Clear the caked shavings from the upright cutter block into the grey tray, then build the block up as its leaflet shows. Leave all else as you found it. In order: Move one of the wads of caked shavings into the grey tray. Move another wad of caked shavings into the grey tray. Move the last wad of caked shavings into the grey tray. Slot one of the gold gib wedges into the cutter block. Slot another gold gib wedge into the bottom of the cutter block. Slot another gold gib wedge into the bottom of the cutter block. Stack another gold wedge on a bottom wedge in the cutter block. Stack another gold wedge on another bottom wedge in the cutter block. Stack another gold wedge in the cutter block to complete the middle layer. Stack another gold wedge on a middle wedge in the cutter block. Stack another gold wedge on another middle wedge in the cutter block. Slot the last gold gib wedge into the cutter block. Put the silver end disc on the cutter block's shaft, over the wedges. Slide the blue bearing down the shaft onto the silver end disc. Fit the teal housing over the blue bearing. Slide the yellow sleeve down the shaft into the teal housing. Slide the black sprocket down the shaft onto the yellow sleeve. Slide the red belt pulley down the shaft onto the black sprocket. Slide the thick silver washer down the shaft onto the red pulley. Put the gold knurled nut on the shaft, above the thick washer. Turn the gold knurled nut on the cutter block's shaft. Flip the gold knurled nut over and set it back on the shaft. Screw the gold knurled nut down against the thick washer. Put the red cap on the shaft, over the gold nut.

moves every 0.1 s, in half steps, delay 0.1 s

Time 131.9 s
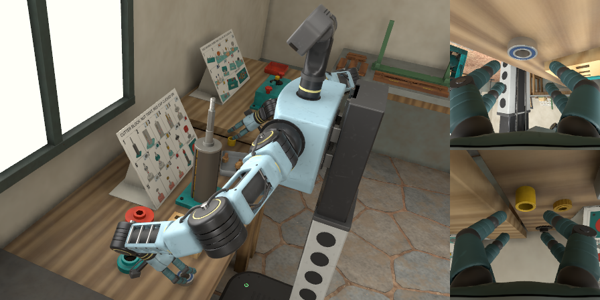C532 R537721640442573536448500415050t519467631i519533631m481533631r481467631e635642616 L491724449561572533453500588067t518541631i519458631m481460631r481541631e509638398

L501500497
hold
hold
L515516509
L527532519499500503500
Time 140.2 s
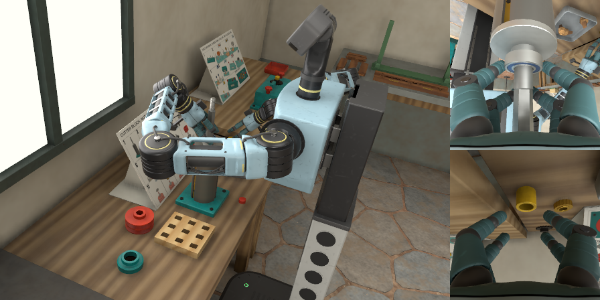C532 R537721641442573536448500415050t519467631i519533631m481533631r481467631e635642615 L507670543566573515477500597046t518529630i519467631m481494625r481506625e474639458

Lt500511500i500491500m500483503r500518503
Lt500516500i500486499m500472505r500528505
Lt500509500i500491499m500472505r500527505
Lt500502500i500499499m500479503r500520503
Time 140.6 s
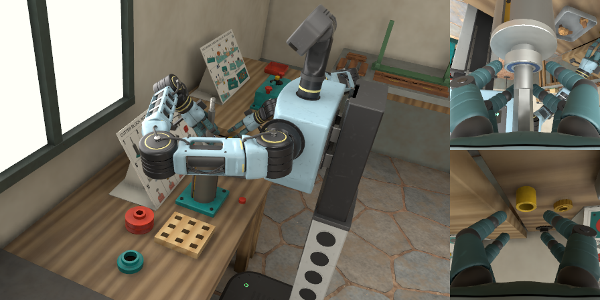C532 R537721641442573536448500415050t519467631i519533631m481533631r481467631e635642615 L507670543566573515477500597064t518539631i519459631m481481628r481520628e474639458

Li500504500r500511501
Lm500494501r500506501
L488496492
L463490485r500502500
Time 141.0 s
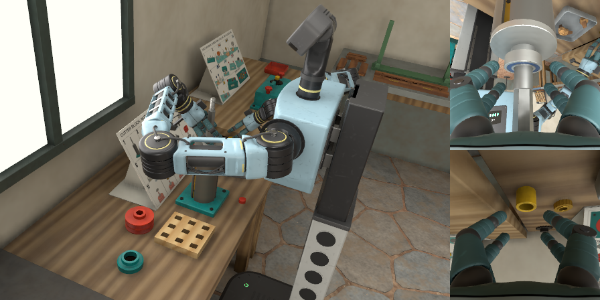C532 R537721641442573536448500415050t519467631i519533631m481533631r481467631e635642615 L507670543566573515477500597068t518542631i519457631m481461631r481539631e474639458

L437492470500498500500m500499500r500501500
L420502449500496500500
L412520426
L412538409502496499500
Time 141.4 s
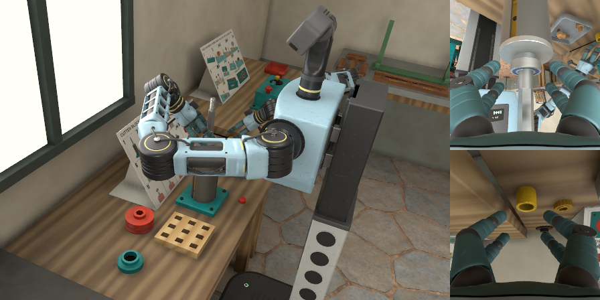C532 R537721641442573536448500415050t519467631i519533631m481533631r481467631e635642615 L499669539566573516476500597067t518541631i519458631m481459631r481541631e474639455

L417552396
L423562389500500500500
L430570386498502501500
L434574385
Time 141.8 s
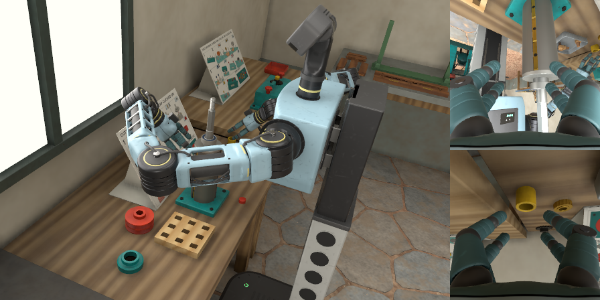C532 R537721641442573536448500415050t519467631i519533631m481533631r481467631e635642615 L485676525566573518474499597067t518541631i519458631m481459631r481541631e476642443

L438578385
L440578384498502501500
L442578383e520510455
L442578383e519508462
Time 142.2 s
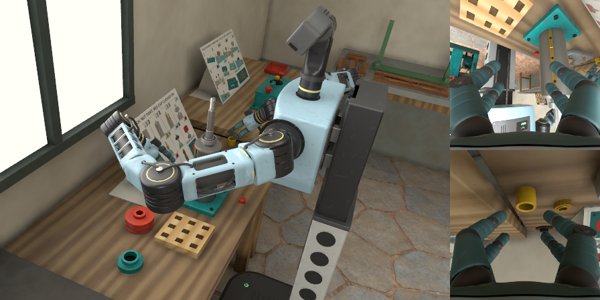C532 R537721641442573536448500415050t519467631i519533631m481533631r481467631e635642615 L475688507566573518475499597067t518541631i519458631m481459631r481541631e479645432

L442580383498502501500e517508469
L445580384
L445580384
L445580384498502501500
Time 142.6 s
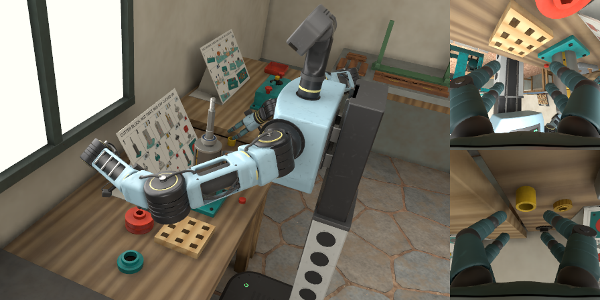C532 R537721641442573536448500415050t519467631i519533631m481533631r481467631e635642616 L465700489567573517476500597067t518541631i519458631m481459631r481541631e482646427

L443578385
L444576389
L452568401
L463554422499502503500
